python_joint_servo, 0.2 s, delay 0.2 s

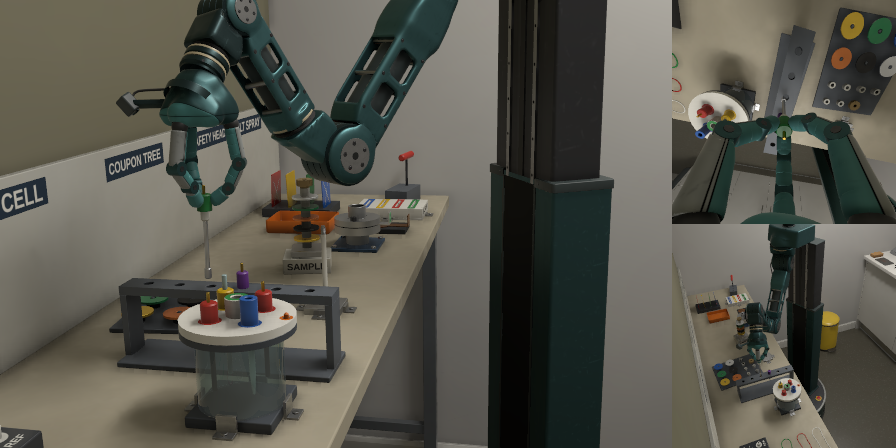R joints -21 31 117 17 -108 166, 482 190 233, 2 1 -100, -69 -72 -2, 13, tips 0 -15 151, 13 7 151, -13 7 151. Torso joints 760. Base. Camera 556 1210 423, -23 -95 -23, -97 25 -3
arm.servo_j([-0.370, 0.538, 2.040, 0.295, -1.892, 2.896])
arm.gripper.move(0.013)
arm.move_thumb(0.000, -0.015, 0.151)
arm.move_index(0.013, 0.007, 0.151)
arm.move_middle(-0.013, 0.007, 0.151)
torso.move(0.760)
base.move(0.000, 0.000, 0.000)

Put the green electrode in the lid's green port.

arm.servo_j([-0.478, 0.602, 2.013, 0.381, -1.882, 2.874])
arm.gripper.move(0.000)
arm.move_thumb(0.000, 0.005, 0.139)
arm.move_index(-0.013, -0.008, 0.132)
arm.move_middle(0.013, -0.008, 0.133)
